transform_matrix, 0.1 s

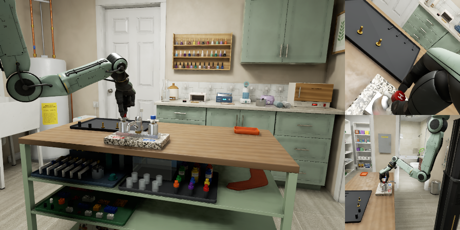R 520 -176 964, 1 -1 -100, 97 24 0, 9, tips 20 37 149, 21 76 150, 8 54 75, -14 51 67. Base. Camera -400 -786 1143, 92 35 -17, 36 -93 2
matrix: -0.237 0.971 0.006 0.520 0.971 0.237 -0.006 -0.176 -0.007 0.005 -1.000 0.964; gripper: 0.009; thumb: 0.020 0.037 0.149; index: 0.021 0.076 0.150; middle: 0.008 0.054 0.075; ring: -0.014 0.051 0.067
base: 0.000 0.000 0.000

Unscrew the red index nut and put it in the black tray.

matrix: -0.560 0.829 0.004 0.520 0.829 0.560 -0.003 -0.176 -0.005 0.001 -1.000 0.964; gripper: 0.000; thumb: 0.021 0.050 0.145; index: 0.023 0.065 0.147; middle: 0.008 0.054 0.076; ring: -0.014 0.050 0.068
